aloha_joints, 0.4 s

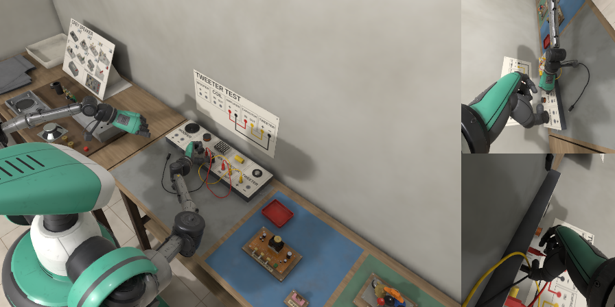R joints 72 -10 -93 50 -15 -40 17, 671 173 859, 90 -28 -32, 30 95 0, 20, tips 17 21 106, 17 69 107, 6 43 74, -10 41 65, -21 39 59. L joints 86 99 -72 126 106 -43 -54, 459 302 1025, 50 10 -86, -36 93 -10, 16, tips 17 -25 107, 17 -69 107, 6 -43 74, -10 -40 66, -21 -39 59. Torso joints 238. Base. Camera 6 -599 1940, 49 47 -73, 70 -72 1
[1.495, 1.720, -1.263, 2.208, 1.845, -0.759, -0.938, 0.16, 0.017, -0.025, 0.107, 0.017, -0.069, 0.107, 0.006, -0.043, 0.074, -0.010, -0.040, 0.066, -0.021, -0.039, 0.059, 1.252, -0.175, -1.622, 0.866, -0.266, -0.704, 0.300, 0.21, 0.017, 0.021, 0.106, 0.017, 0.069, 0.107, 0.006, 0.043, 0.074, -0.010, 0.041, 0.065, -0.021, 0.039, 0.059, 0.238, 0.000, 0.000, 0.000]

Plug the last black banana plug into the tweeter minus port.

[1.501, 1.564, -1.190, 2.132, 1.546, -0.760, -0.446, 0.17, 0.017, -0.025, 0.107, 0.017, -0.069, 0.107, 0.006, -0.044, 0.074, -0.010, -0.040, 0.066, -0.022, -0.040, 0.059, 1.251, -0.144, -1.617, 0.973, -0.248, -0.776, 0.268, 0.18, 0.017, 0.025, 0.106, 0.017, 0.069, 0.107, 0.006, 0.043, 0.074, -0.010, 0.040, 0.066, -0.021, 0.039, 0.060, 0.238, 0.000, 0.000, 0.000]
